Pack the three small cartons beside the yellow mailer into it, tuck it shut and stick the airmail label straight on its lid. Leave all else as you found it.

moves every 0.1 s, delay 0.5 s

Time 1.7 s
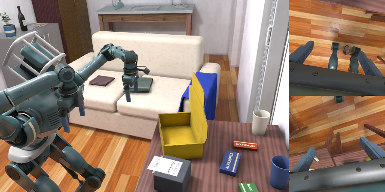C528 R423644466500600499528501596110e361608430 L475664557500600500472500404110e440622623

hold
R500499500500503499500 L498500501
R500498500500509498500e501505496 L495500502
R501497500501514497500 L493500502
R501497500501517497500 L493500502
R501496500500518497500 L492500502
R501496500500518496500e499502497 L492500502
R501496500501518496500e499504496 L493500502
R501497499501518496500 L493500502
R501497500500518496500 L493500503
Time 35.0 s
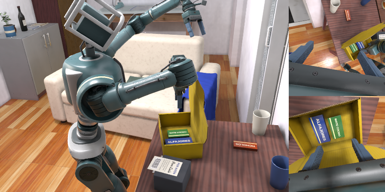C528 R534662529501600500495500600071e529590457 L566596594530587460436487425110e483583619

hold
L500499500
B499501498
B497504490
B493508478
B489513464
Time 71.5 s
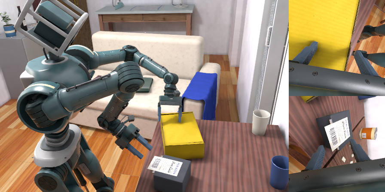C528 R494680460574560470556420477063e484587444 L522688529492587452401489496092e471620603

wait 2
R508505498 L504493502500500501460
R514511495e504510488 L511484506500500499460
R516513494e506516480 L525482512500500496460
R514512494e505519478 L536486517501501493460
R513510495e504516477 L536490517500501493463
R511509496e502512486 L528493514500500494500
R506505497e501505494 L516496508500500496500
L506498503
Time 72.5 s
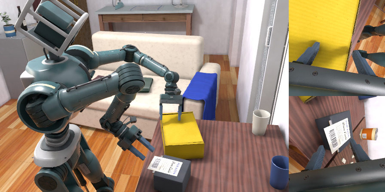C528 R497682459574560470556420477063e485589442 L524686530493588452401490496078e471619603

hold
R500500500500500500460
R500500500500500500460
R500500500500500500460
R500500500500500500460
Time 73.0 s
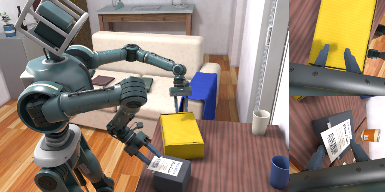C528 R503687457574560470556420477063e487596434 L539680538502588453400500497033e473617600

R500500500500500500462
hold
hold
hold
hold
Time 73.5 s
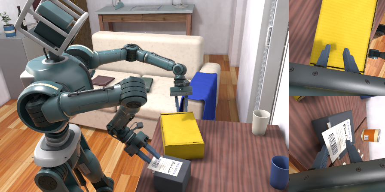C528 R503687457574560470556420477038e487596434 L539680538502588453400500497032e473617600

hold
R499499500
R498490500
R497480500
R495471500
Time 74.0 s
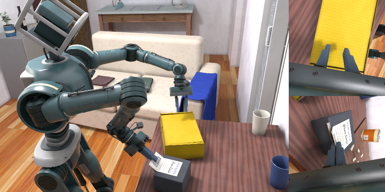C528 R503687457574560470555420477000e487596434 L539680538502588453400500497032e473617600

R496465502
R501464510500498500500
R507468520500496500500e490473502
R515479533499493500500e494482513
R521491542499492500500e499495520
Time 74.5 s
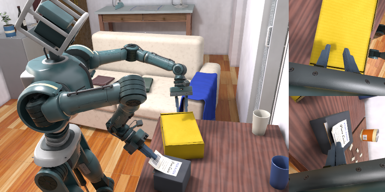C528 R503683457574560470556420477000e486592433 L539680538502588453400500497032e473617600

R524496547500491500500e501501522
R524497547501490500500e501502522 L500500500
R523498547500490500500
R523499547500490500500
R524500548500490500500
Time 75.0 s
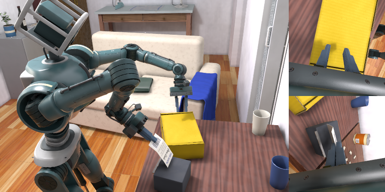C528 R505667465575560474557420480000e481579432 L539680538502588453400500497032e473617600

R524500548501491500500
R523501547501491500500e505520515
R522502545500490500500e505523513
R520502540500491500500e505525510
R515501531501493500500e504521507
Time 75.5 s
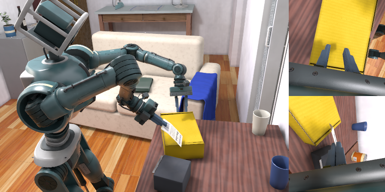C528 R517665490579560486560420491000e482581444 L539680538502588453400500497032e473617600

R509500517e502511504
Re501504502
hold
hold
R500501500
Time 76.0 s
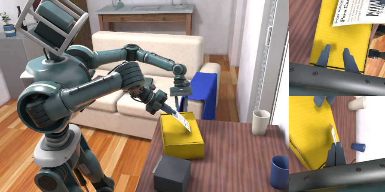C528 R529666514579561499561421501000e484591453 L539681538502588453400500497032e473618600

hold
hold
R499500500
hold
R500500500
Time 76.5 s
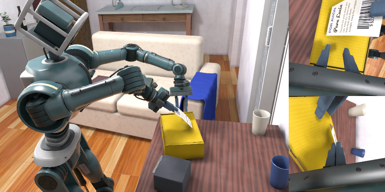C528 R531666519579561502561421502000e484594454 L539680538502588453400500497032e473617600

hold
hold
R499512500
R498523499
R493527499e503522502
R488524500e503525500 L500501497
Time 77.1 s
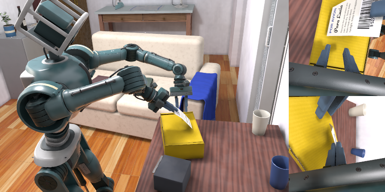C528 R531666519579561502561420502000e484594454 L539680538502588453400500497032e473617600

R487525500e502523502 L500502485
R490524500e501520503 L501504472
R495521499e500515504 L501508462
R498517499 L501511460
R500508500 L501514469
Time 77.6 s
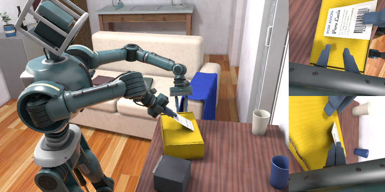C528 R529675519579561502561421502000e485599455 L539681538502588453400500497032e473617600

L501518481
L500517491500499501500e504505491
L500513497
L500506500500500501500
hold
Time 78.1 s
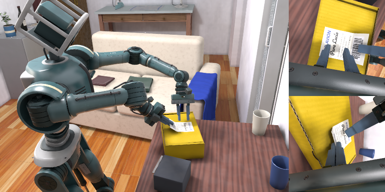C528 R526685518580561502561420502000e486609456 L539684523501588453400500497032e479619593

hold
R500500500500500500512
hold
hold
hold
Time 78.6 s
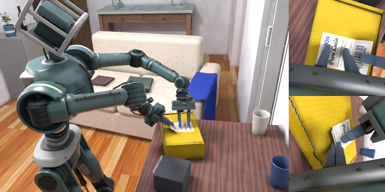C528 R525686518579561502561420502000e486609456 L540689518501588453400499496032e481622588

R498499500
R490492499 L500505500500500497500
R483485496500500500540 L500505500500500493500
R482481485500500500540 L499505500501500494500
R485480471500500500540 L498503500
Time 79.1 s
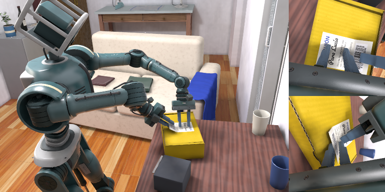C528 R526686518580560502560420502012e486609456 L539689518501588453400499496032e481622588

R488480460499500500539 L492496500
R490480457 L484488500500501501500
R489480456 L477489500
R489481456e495477462 L474500500
R492483461e493479467 L482511500
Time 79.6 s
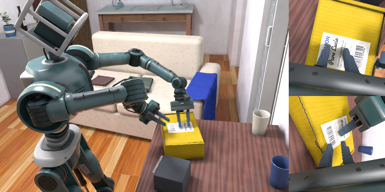C528 R518679514580560503560420502025e486605454 L539689518508588453400507496032e480621591

R494487471 L493514500
R497493484 L499510500
hold
hold
hold
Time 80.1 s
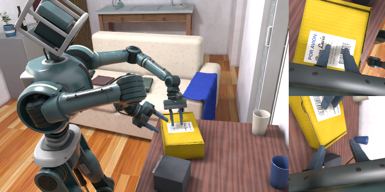C528 R513668491580560502560420503060e486593434 L529688518507588453400506497032e476619596

hold
L500492502501500500528
L499479506e497487506
R500500500 L497468519500500500500e489482517
L494467533e481484525
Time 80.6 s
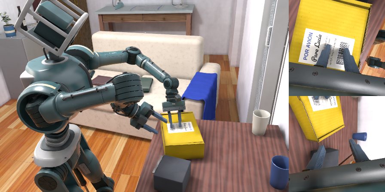C528 R511665486580560502560420503060e484589426 L529690518507588453400506497032e476620597

L493468541e475487529
L494468541e474487527
L494472537e477490522
L495478529e482493517
L497488516e489496508
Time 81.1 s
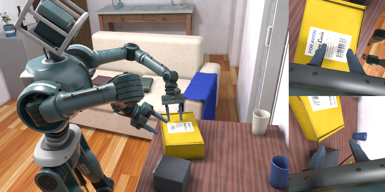C528 R511666485580560502560420503060e484588427 L528681523506588453400506497055e474616600

L499496505
hold
hold
hold
hold
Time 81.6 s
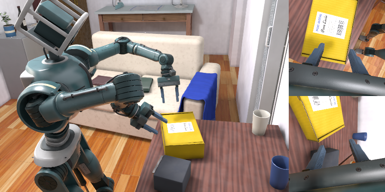C528 R511666486580560502560420503060e484589426 L524666542507588453400506497060e461610612

hold
hold
hold
hold
hold
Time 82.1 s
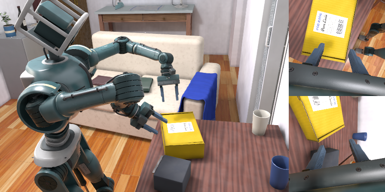C528 R511666486580560502560420503060e484589426 L524666542506588453400505497060e461610613

hold
hold
hold
hold
hold
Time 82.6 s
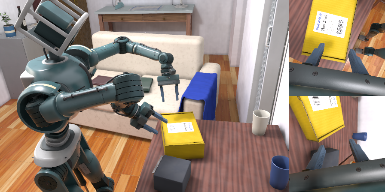C528 R511666486580560502560420503060e484589426 L524666542506588453400505497060e461610613

done
